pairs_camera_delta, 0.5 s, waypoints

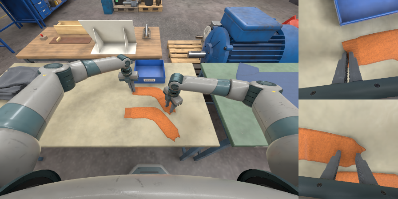R 137 60 805, 0 58 82, 50 71 -50, 40. L -122 -73 899, 12 58 80, 99 -1 -14, 5. Base. Head 0 54. Camera 705, 0 -58 -81

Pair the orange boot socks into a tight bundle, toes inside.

R: position x=+0 y=+1 z=+2 rotation rx=-0.1 ry=+0.0 rz=+0.0 grip=-6 | L: position x=-1 y=+0 z=+1 rotation rx=+0.1 ry=-0.1 rz=+0.1 grip=+2 | head pan=-0.8 tilt=-0.2
